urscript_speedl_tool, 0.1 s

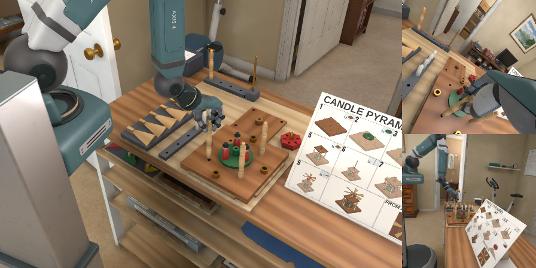R 20 680 872, 6 100 4, 86 -7 51, 7, tips 15 34 124, 24 56 125, 6 56 125. Base. Camera 843, 0 63 78, 100 1 0

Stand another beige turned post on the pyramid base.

speedl(in_tool([-0.004, 0.000, 0.008, 0.00, 0.00, 0.00]), a=5)
rq_move(255)
set_thumb([0.000, 0.000, 0.000])
set_index([0.000, 0.000, 0.000])
set_middle([0.000, 0.000, 0.000])
set_base([0.000, 0.000, 0.00])
